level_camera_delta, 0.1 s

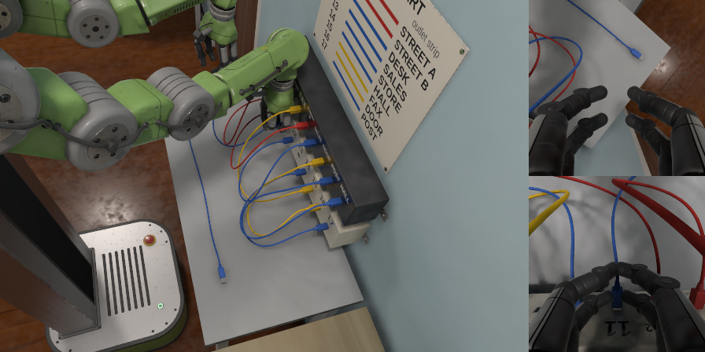R 100 806 683, -1 100 0, -28 0 96, 0, tips 19 -3 146, 18 6 146, -18 11 145, -18 -12 145. L -66 738 826, -14 99 -4, -77 -8 63, 22, tips 19 19 146, 18 -19 146, -18 -18 147, -18 19 147. Base. Camera 925, 8 84 54, 100 -10 0

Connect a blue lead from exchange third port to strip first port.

R507499501500500499500t500531477i500457465m500459471r500541472 L500500500500500500499i500499500m500500500r500500500 B500500500
